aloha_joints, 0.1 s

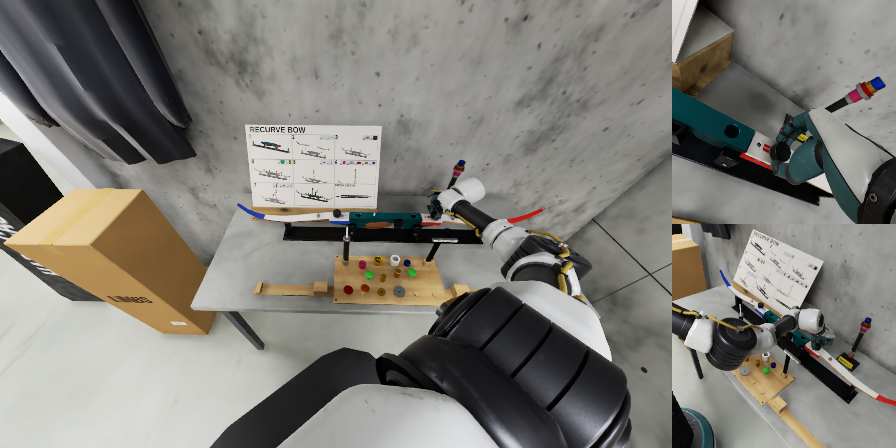R joints -6 65 67 50 -41 31, 356 -732 133, 0 0 -100, 75 -66 0, 27, tips 15 25 125, 24 67 125, 7 67 126, -10 40 66, -21 39 59. Torso joints 442. Base. Head -34 47. Camera 56 -52 756, 56 -38 -73, -57 -82 0
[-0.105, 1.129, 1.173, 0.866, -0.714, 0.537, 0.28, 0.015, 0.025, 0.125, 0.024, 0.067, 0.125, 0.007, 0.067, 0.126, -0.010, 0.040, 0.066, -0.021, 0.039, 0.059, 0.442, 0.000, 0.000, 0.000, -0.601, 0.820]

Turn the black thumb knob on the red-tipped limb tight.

[-0.106, 1.129, 1.174, 0.865, -0.715, 0.540, 0.11, 0.016, 0.040, 0.121, 0.023, 0.062, 0.124, 0.006, 0.060, 0.122, -0.010, 0.040, 0.064, -0.021, 0.039, 0.058, 0.442, 0.000, 0.000, 0.000, -0.601, 0.820]
